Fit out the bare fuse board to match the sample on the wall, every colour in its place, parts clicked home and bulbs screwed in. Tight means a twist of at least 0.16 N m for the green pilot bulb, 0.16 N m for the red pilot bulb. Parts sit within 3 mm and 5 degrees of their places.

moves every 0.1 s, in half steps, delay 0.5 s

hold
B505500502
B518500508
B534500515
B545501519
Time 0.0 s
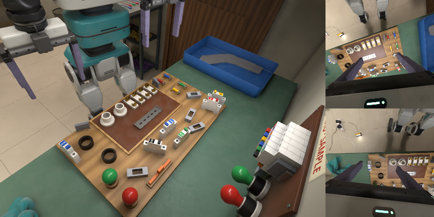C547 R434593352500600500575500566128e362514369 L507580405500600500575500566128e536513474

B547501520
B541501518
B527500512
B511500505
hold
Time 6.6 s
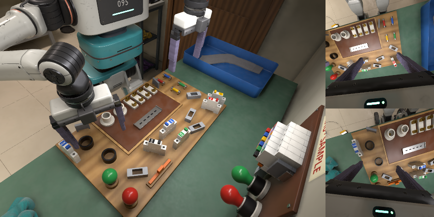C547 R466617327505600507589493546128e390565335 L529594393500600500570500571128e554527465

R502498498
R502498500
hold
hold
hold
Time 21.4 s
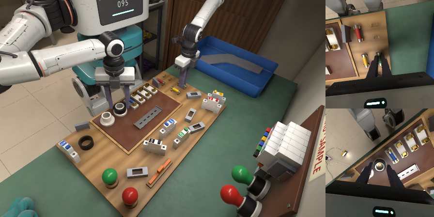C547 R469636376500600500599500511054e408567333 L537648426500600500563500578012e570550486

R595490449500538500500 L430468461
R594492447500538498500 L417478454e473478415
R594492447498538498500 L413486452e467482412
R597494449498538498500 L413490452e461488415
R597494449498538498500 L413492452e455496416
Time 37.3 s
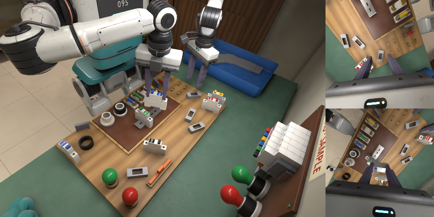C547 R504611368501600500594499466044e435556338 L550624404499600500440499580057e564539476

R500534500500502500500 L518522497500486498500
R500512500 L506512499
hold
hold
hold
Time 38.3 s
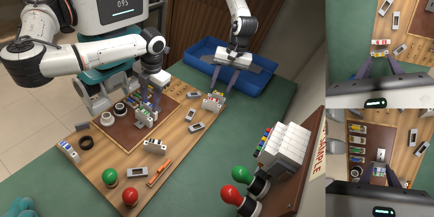C547 R500631372500600500577500437044e433564336 L574628400500600500405500531057e565543473

R498516498
R500520500
R500522500
R500522500
R500532500
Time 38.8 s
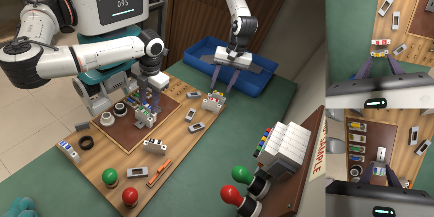C547 R498632370500600500577500437044e431565336 L574628400500600500405500531057e565543473

hold
L502506498
R500520500 L502520498
R500510500 L502536498
R500504502 L502544498
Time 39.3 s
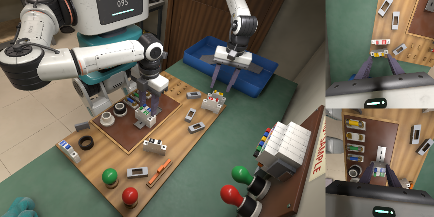C547 R498635370500600499577500437044e431566336 L574627401500600500405500531057e565543473

R500498502 L500542498
L500526500
hold
hold
hold
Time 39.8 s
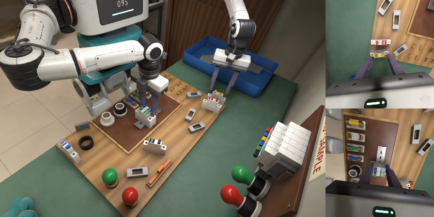C547 R498635370500600500577500437044e431566336 L574633400500600500405500531057e565546472

R500498502500498500510 L500500500500500500460
R500498502500498500509 L500500500500500500460
L500500500500500500460
hold
L500500500500500500460
L500500500500500500490
R500498498 L500496500500500500490
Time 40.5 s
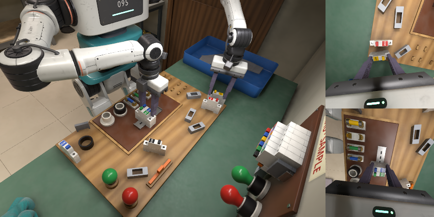C547 R498635370500600500577500437044e431566336 L574637400500600500405500531057e565547471

R500482498 L500484500500500500490
R500464498 L500464498
R497452494500498500500 L493438497e491466506
R493448485500494500503 L487420496500502500500e487456508
R483456458500478500500 L468412489500506500500
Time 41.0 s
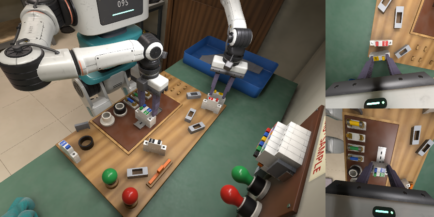C547 R498635370500600500578500437054e431566336 L574637400500600500405500531044e565547471

R474470431500464500500 L448420483500508500500
R466484410500454500500 L427446474500510500500
R463494403500450500500 L409476469502512502500
R461500401500448502500 L403500466500514502500
R461502401498448502500e449502497 L403516466500514500500
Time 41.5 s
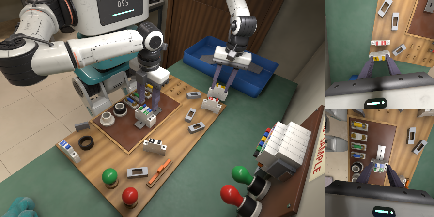C547 R497624367500600500581500441053e428561335 L572622400500600500405500532044e563539473

R462502401498448500500e457496499 L403522468500514500500
R462502401498448500500 L401522466500514500500e466498447
R462504401500448500500 L401522466498514502500e464500447
R462504401500448500500 L403522466498514502500e462502448
R464512407498450500500 L405524466500514500500
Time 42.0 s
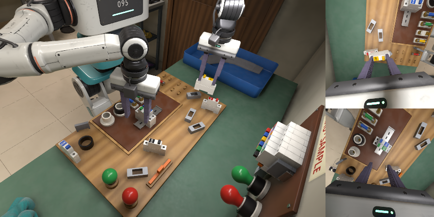C547 R488621342500600501598500481056e412562333 L550614392500600500410500543044e557534464

R467520416498454500500 L407526465500514500500
R478528441498468500500 L409534469498514500500
R489530469498484500500 L420538473498512502500
R496518489498494500500 L446536483500508502500
L472532491
